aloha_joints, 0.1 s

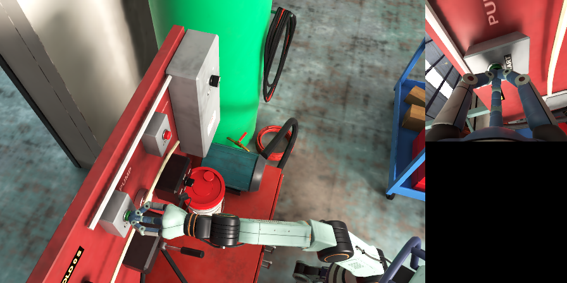R joints -22 19 43 147 -28 73, 714 197 677, 99 12 -11, -17 70 -70, 0, tips 0 -4 146, 4 5 146, -6 4 146. Torso joints 208. Camera 379 453 1604, 19 -50 -84, -95 -31 -3
[-0.378, 0.339, 0.747, 2.574, -0.483, 1.271, 0.00, 0.000, -0.004, 0.146, 0.004, 0.005, 0.146, -0.006, 0.004, 0.146, 0.208]

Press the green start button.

[-0.399, 0.239, 0.914, 2.455, -0.436, 1.393, 0.21, 0.000, 0.018, 0.131, -0.023, -0.013, 0.124, 0.020, -0.012, 0.124, 0.208]
